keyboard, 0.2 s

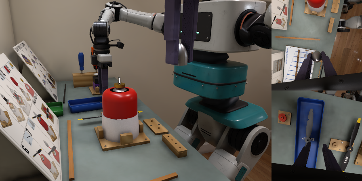R -138 284 936, 0 100 0, 37 0 -93, 40. L 85 63 444, 0 100 0, 79 0 61, 31. Base. Camera 360, 0 28 96, 100 0 0

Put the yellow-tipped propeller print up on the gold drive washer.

R> d14 r2 s41 e1 z3 L> x31
